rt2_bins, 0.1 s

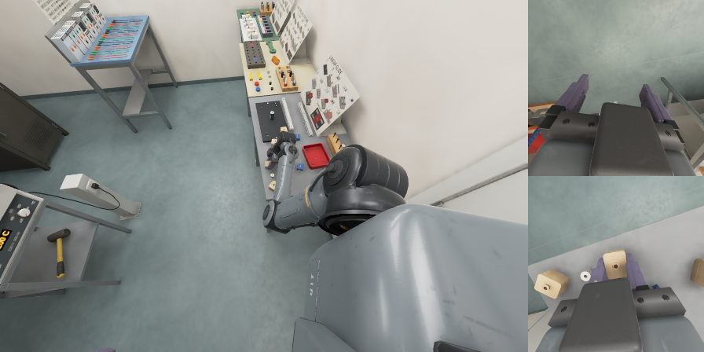R 262 -591 874, 33 8 -94, 24 -97 0, 35. L 579 275 968, 0 0 -100, 0 -100 0, 94. Base. Head -77 60. Camera 175 -65 1674, 11 -49 -87, -98 -22 0

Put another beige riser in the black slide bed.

0 128 127 132 128 128 126 255 128 128 128 128 128 128 0 128 128 128 128 128
